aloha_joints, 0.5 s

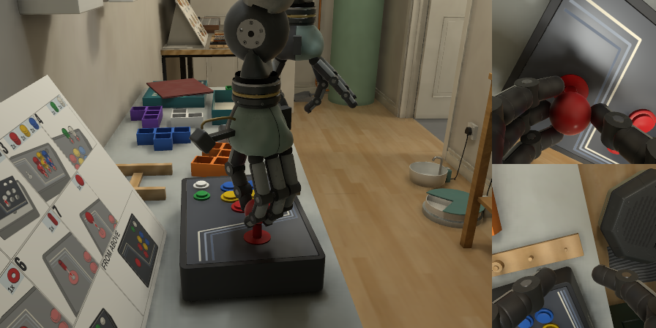R joints 124 17 -110 107 -71 28 -20, 475 -42 164, -1 1 -100, -95 -32 1, 29, tips 0 -24 145, 23 103 129, 0 23 146, -23 102 130. L joints -39 134 38 131 -60 18 -43, 416 261 103, 1 -1 -100, 88 -47 1, 29, tips 0 21 144, 23 -17 145, 0 -26 147, -23 -15 145. Torso joints 655. Base. Camera 172 779 404, 41 -83 -38, -90 -44 -1
[-0.679, 2.342, 0.667, 2.285, -1.045, 0.312, -0.759, 0.23, 0.000, 0.021, 0.144, 0.023, -0.017, 0.145, 0.000, -0.026, 0.147, -0.023, -0.015, 0.145, 2.158, 0.297, -1.914, 1.861, -1.247, 0.495, -0.344, 0.23, 0.000, -0.024, 0.145, 0.023, 0.103, 0.129, 0.000, 0.023, 0.146, -0.023, 0.102, 0.130, 0.655, 0.000, 0.000, 0.000]

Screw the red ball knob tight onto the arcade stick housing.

[-0.662, 2.367, 0.639, 2.292, -1.016, 0.319, -1.844, 0.12, 0.000, 0.013, 0.142, 0.023, -0.016, 0.144, 0.000, -0.015, 0.144, -0.023, -0.015, 0.145, 2.157, 0.296, -1.914, 1.862, -1.246, 0.493, -0.343, 0.23, 0.000, -0.024, 0.145, 0.023, 0.103, 0.128, 0.000, 0.023, 0.146, -0.023, 0.101, 0.130, 0.655, 0.000, 0.000, -0.001]
